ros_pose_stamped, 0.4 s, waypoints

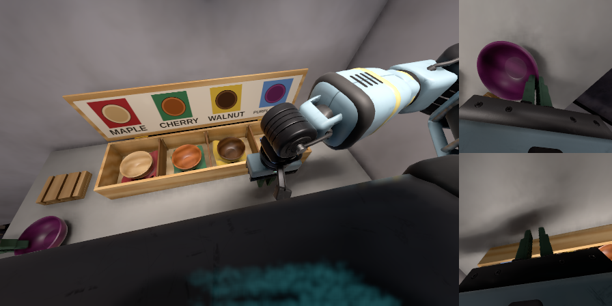R 301 -146 150, -1 0 -100, 0 100 0, 15. L 293 565 44, 4 -16 -99, -28 95 -16, 5. Base. Head -12 55. Camera 146 -14 551, 56 -11 -82, -20 -98 0
right_pose: {position: {x: 0.3014, y: -0.1459, z: 0.1499}, orientation: {x: -0.001, y: -1.000, z: 0.001, w: 0.003}}
right_gripper: {position: 0.0146}
left_pose: {position: {x: 0.2934, y: 0.5647, z: 0.0440}, orientation: {x: -0.144, y: 0.986, z: -0.082, w: 0.009}}
left_gripper: {position: 0.0053}
base: {forward: 0.0000, left: 0.0000, turn_left: 0.000}
head: {pan: -0.201, tilt: 0.967}

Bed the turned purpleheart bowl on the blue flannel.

right_pose: {position: {x: 0.3015, y: -0.1458, z: 0.1497}, orientation: {x: -0.001, y: -1.000, z: 0.001, w: 0.003}}
left_pose: {position: {x: 0.2932, y: 0.5612, z: 0.0750}, orientation: {x: -0.144, y: 0.986, z: -0.082, w: 0.010}}
left_gripper: {position: 0.0001}
